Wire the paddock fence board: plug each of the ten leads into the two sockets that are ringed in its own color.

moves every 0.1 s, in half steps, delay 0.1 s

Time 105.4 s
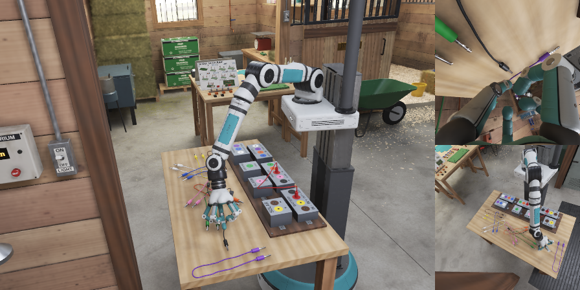C525 R495707504509586449514448416023t500505643i526491609m516522608r484522608l474491608e539576580

Rt500511481
Rt500508482
Rt500505482
Rt500503484
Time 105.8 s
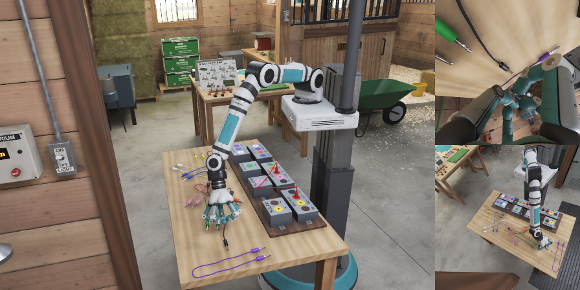C525 R495707504509586449514448416037t500526614i526491609m516522608r484522608l474491608e539576580

hold
hold
Rm495494503r505494503
Rt500500499
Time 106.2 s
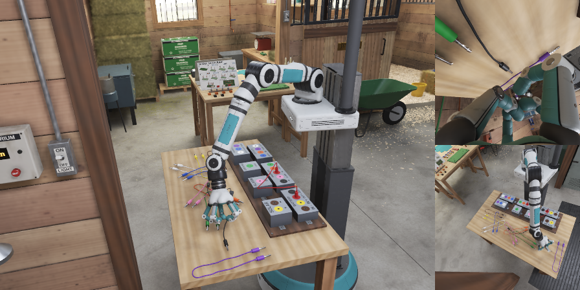C525 R495707504509586449514448416039t500528601i526491609m516522608r484522608l474491608e539576580

Rm495494502r505494502
Rm496495503r504495503
Rm498496504r502496504
Rm498497504r502497504
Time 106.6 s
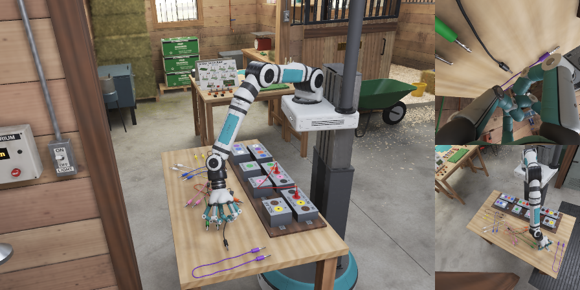C525 R495707504509586449514448416027t500527600i526491609m511515614r489515614l474491608e539576580

Rm500499505r501499505
Rm500501506r500501505
Rm501501506r499501506
Rm501502506r499502506
Rm501502506r498502506
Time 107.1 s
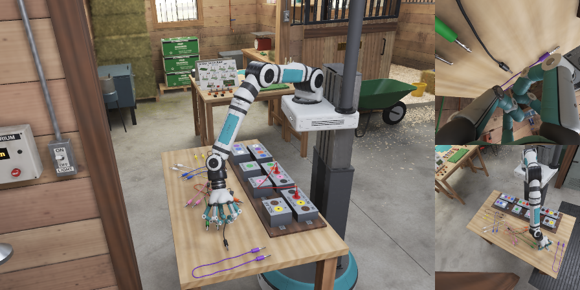C525 R495707504509586449514448416027t500528600i526491609m511515622r490515621l474491608e539576580

Rm502502506r498502506
Rm495493501r505493501
Rm500499504r501499504
Rm500501505r500500505
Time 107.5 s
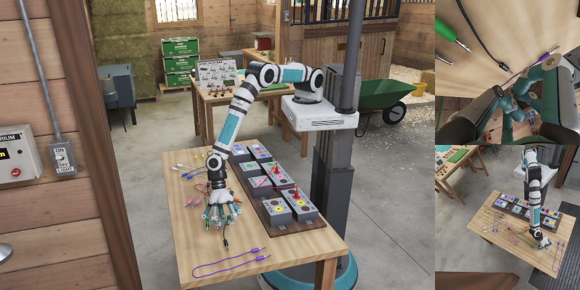C525 R495707504509586449514448416026t500528600i526491609m510514627r490514627l474491608e539576580

Rm503504506r497504506
Rm503504506r497504506
Rm503504505r497504506
Rm503504505r497504505
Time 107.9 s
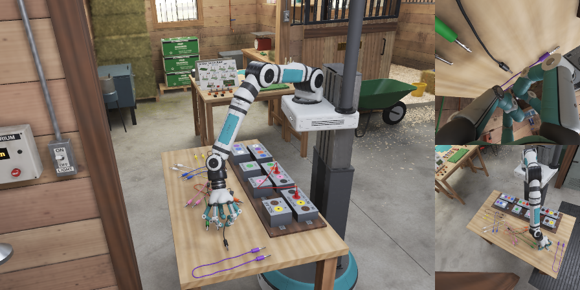C525 R495707504509586449514448416030t500528600i526491609m512517633r488516633l474491608e539576580

Rm503504505r497504505
Rm502503505r497504505
Rm502503505r497504505
Rm503503504r497504504
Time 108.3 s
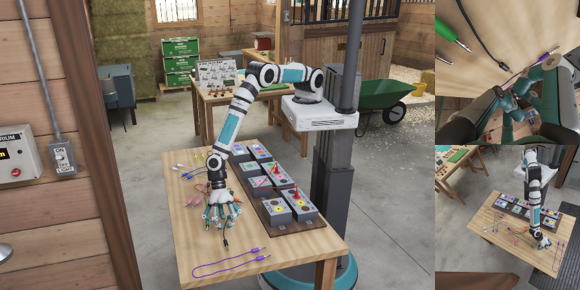C525 R495707504509586449514448416038t500528600i526491609m516521639r485521639l474491608e539576580

Rm503504504r497504504
Rm503505504r497504504
R501502502m502503503r498502503
R501530502m502502502r498502502
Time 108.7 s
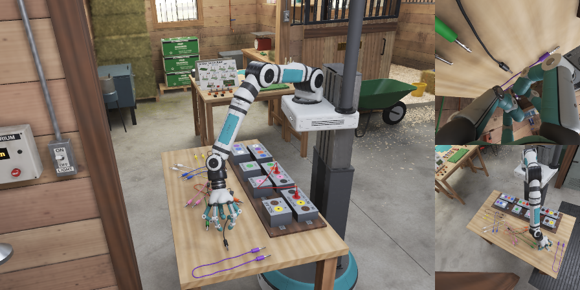C525 R495707504509586449514448416047t500528600i526491609m519527645r481527645l474491608e539576580

R501560502501498502500m501501501r499501501
R501562502
R503548501
R503530503
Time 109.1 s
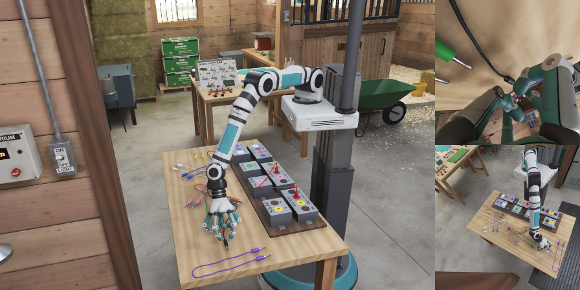C525 R494719504509586450515449415049t500528600i526491609m521528647r480528646l474491608e538585579

R503518503
R501506502
hold
hold
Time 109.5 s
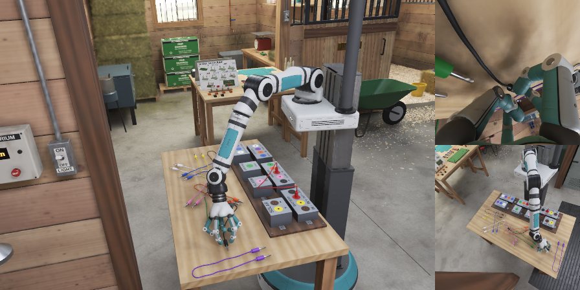C525 R495723504509586449515449415049t500528600i526491609m521528647r480528646l474491608e537589579

hold
Rm497496501r503496501
hold
Rm497496501r503496501
Rm497496501r503496501
Rm497496501r503496501
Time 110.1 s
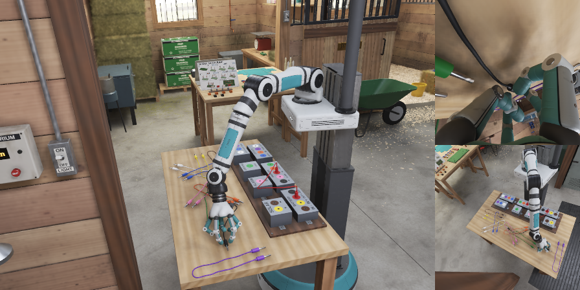C525 R495723504509586449515449415042t500528600i526491609m518524648r482524648l474491608e537589579

Rm497496501r503496501
Rm496495500r504495500
Rm495494499r505494499
Rm495493498r505493498
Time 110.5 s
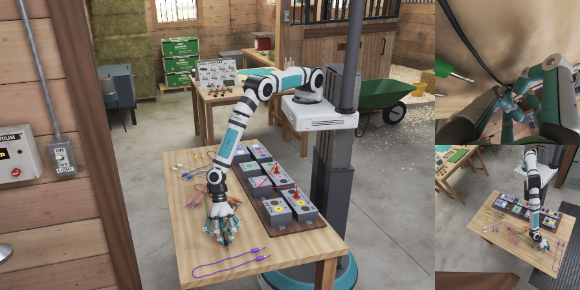C525 R495723504509586449515449415035t500528600i526491609m514520649r486520649l474491608e537589579

Rm494492497r506493497
Rt500500499m494493497r507493497
Rr508493496
Rr510494496
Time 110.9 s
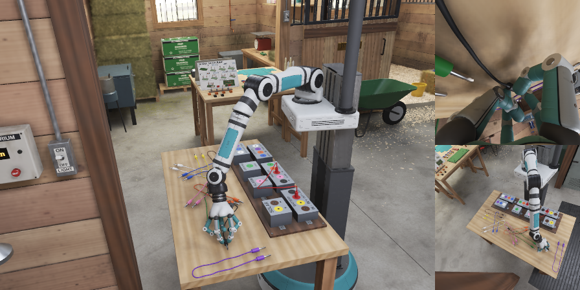C525 R495723504509586449515449416028t500528599i526491609m513514648r487514648l474491608e537589579

Rt500500501r512494494
Rr513495494
hold
R503496503
